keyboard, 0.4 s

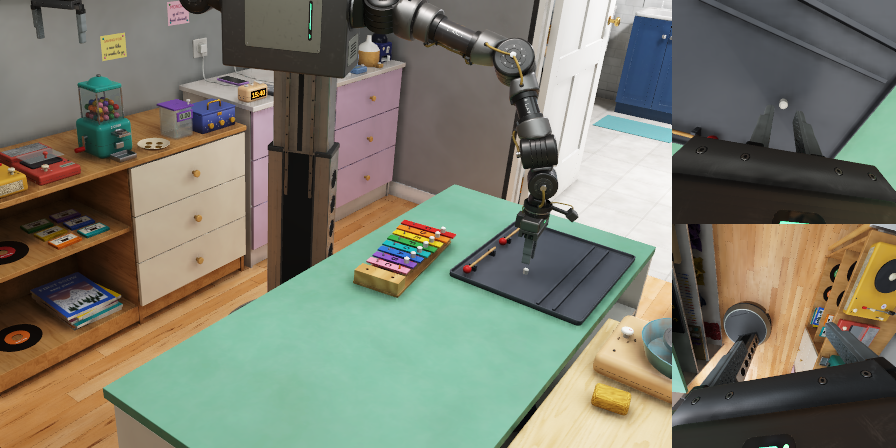R -690 402 1848, 0 100 0, -97 0 24, 110. L 539 851 1597, 0 100 0, -50 0 -87, 28. Base. Camera 1688, 2 44 90, 100 -5 0

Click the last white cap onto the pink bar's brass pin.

L> d1 f20 w1
